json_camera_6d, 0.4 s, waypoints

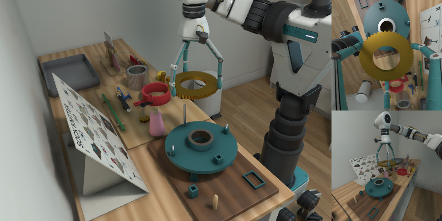R 84 -86 786, 5 81 59, -95 -14 28, 148, tips 0 -80 200, 68 41 200, -70 41 200. Base. Camera 648, -5 -81 -58
{"arm": {"position": [0.084, -0.086, 0.786], "rotation": [-0.307, 0.572, -0.761, -0.950, -0.142, 0.277], "gripper": 0.148, "thumb": [0.000, -0.080, 0.200], "index": [0.068, 0.041, 0.200], "middle": [-0.070, 0.041, 0.200]}, "base": [0.000, 0.000, 0.000]}

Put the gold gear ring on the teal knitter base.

{"arm": {"position": [0.102, -0.020, 0.728], "rotation": [-0.307, 0.566, -0.765, -0.951, -0.141, 0.276], "gripper": 0.133, "thumb": [0.000, -0.042, 0.202], "index": [0.022, 0.011, 0.200], "middle": [-0.022, 0.009, 0.200]}, "base": [0.000, 0.000, 0.000]}
